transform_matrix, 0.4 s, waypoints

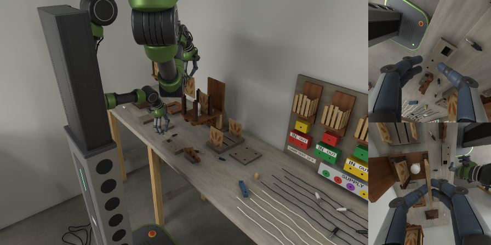R 507 200 1189, -7 1 -100, -100 1 7, 0, tips 0 -9 145, 12 8 146, -12 8 147. L 324 201 915, -4 -21 -98, 92 38 -12, 29, tips 0 24 146, 12 -22 146, -12 -22 146. Base. Camera -337 -934 1711, 50 71 -50, 81 -59 -3
right matrix: -0.009 -0.997 -0.072 0.507 -1.000 0.009 0.005 0.200 -0.004 0.072 -0.997 1.189; gripper: 0.000; thumb: 0.000 -0.009 0.145; index: 0.012 0.008 0.146; middle: -0.012 0.008 0.147
left matrix: -0.395 0.918 -0.045 0.324 0.902 0.378 -0.207 0.201 -0.173 -0.122 -0.977 0.915; gripper: 0.029; thumb: 0.000 0.024 0.146; index: 0.012 -0.022 0.146; middle: -0.012 -0.022 0.146
base: 0.000 0.000 0.000

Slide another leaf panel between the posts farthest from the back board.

right matrix: -0.004 -0.996 -0.093 0.508 -1.000 0.004 0.005 0.199 -0.004 0.093 -0.996 1.174; thumb: 0.000 0.010 0.135; index: 0.012 -0.009 0.138; middle: -0.012 -0.010 0.138
left matrix: -0.395 0.918 -0.045 0.324 0.902 0.378 -0.207 0.201 -0.173 -0.122 -0.977 0.914; thumb: 0.000 0.023 0.146; middle: -0.012 -0.023 0.146
